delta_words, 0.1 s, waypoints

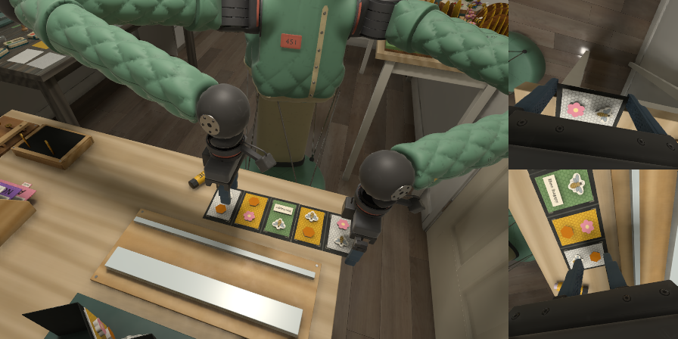R -41 499 398, 1 100 0, -29 0 -96, 34. L 238 582 340, 0 100 0, -30 0 -95, 110. Camera 585, 2 73 68, 100 -3 0

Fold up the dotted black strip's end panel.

R right 4 up 6 away 2 tipaway 0 L left 1 up 1 tipaway 0 close 40
